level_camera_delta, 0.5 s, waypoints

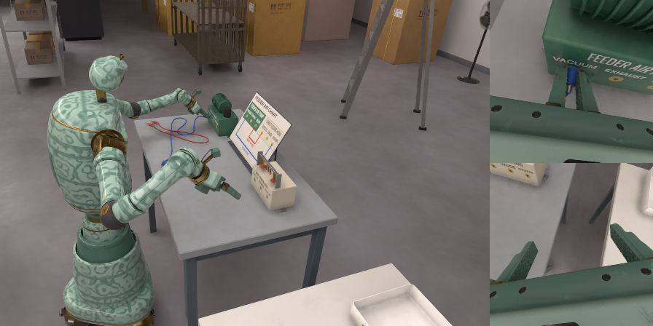R -26 777 1084, 60 73 33, 69 -25 -68, 110. L -179 1013 2195, 68 68 28, 37 1 -93, 15. Base. Camera 1072, 3 52 85, 100 -5 0

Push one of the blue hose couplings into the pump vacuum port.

R503501501500500500500 L499498498502500497485 B500500499
